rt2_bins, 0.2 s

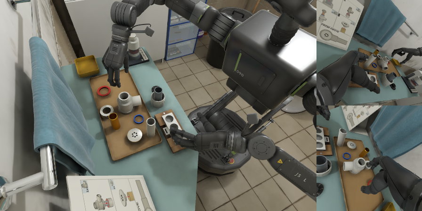R 544 -288 887, -1 0 -100, 83 56 0, 66, tips 15 6 125, 24 87 126, 6 87 125, -10 41 65, -22 39 57. L 454 12 875, -2 -94 -35, -100 1 0, 96, tips 15 12 123, 21 -106 124, 4 -106 125, -13 -107 122, -28 -104 102. Base. Camera 714 182 1392, -35 -45 -82, -82 57 4

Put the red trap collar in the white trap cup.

0 156 98 116 128 128 164 79 128 128 128 128 128 128 128 128 128 128 128 129 129 128 129 128 128 128 128 128 128 0 128 128 128 128 128 128 128 128 128 128 128 128 128 128 128 128 128 128
